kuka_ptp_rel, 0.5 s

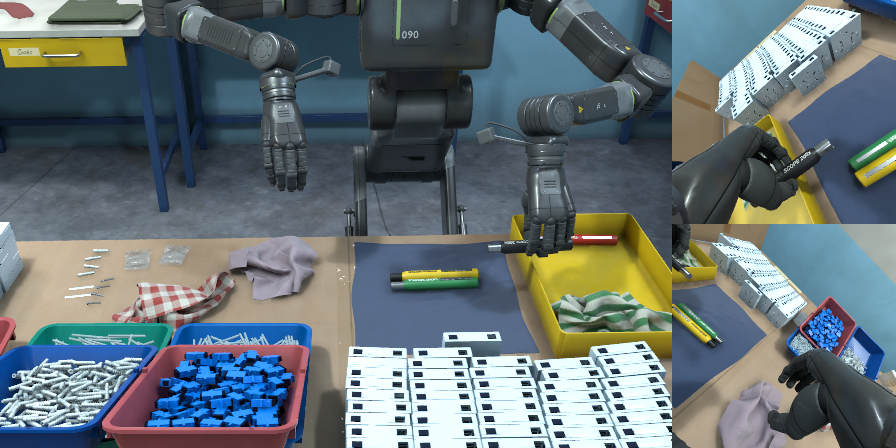R joints 90 76 -96 127 -123 58 -129, 424 -283 193, 0 0 -100, 99 16 0, 40, tips 15 20 125, 21 74 125, 4 75 125, -12 75 122, -27 77 109. L joints 63 33 -69 95 42 -80 57, 537 130 113, -13 0 -99, -99 0 13, 18, tips 16 -29 124, 21 -62 126, 4 -62 125, -13 -61 122, -27 -59 110. Torso joints 295. Base. Camera 1562 -225 808, -85 1 -53, 2 100 -1

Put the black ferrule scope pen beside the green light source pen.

R: PTP_REL {A1 -0.06, A2 -0.02, A3 -0.03, A4 0.03, A5 -0.11, A6 -0.01, A7 0.08}
R: GRIP(39.8)
L: PTP_REL {A1 4.72, A2 -19.03, A3 -1.77, A4 -23.33, A5 8.27, A6 -4.33, A7 -4.08}
L: GRIP(3.5)
